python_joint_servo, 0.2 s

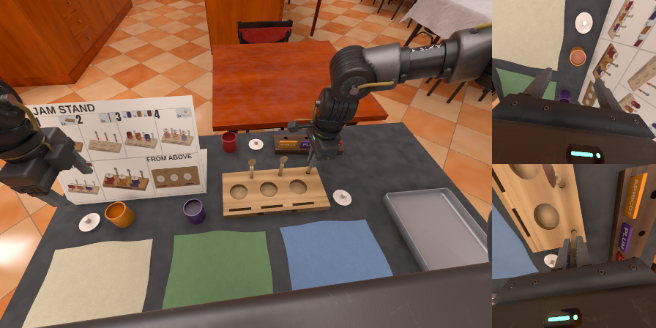R joints 105 36 -117 112 -69 5 76, 486 -260 88, 0 0 -100, 100 -3 0, 11. L joints 136 48 -128 136 -68 19 -100, 390 321 212, 1 0 -100, 100 -3 1, 80. Torso joints 657. Base. Head -7 53. Camera 124 -9 585, 60 -7 -80, -12 -99 0
right.servo_j([1.839, 0.623, -2.042, 1.960, -1.199, 0.087, 1.328])
right.gripper.move(0.011)
left.servo_j([2.367, 0.830, -2.229, 2.367, -1.184, 0.330, -1.738])
left.gripper.move(0.080)
torso.move(0.657)
base.move(0.000, 0.000, 0.000)
head.move(-0.121, 0.919)

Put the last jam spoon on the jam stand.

right.servo_j([1.829, 0.623, -2.044, 1.956, -1.194, 0.078, 1.323])
right.gripper.move(0.009)
